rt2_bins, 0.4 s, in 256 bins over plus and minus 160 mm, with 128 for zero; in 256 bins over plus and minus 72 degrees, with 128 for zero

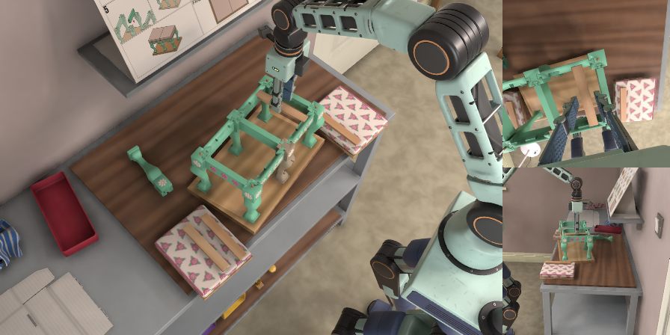R 573 -93 989, 1 0 -100, -1 -100 0, 38. Base. Camera 200 617 1966, 28 -44 -85, -82 -57 2

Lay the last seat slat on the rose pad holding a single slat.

0 128 128 120 128 128 128 185 128 128 128
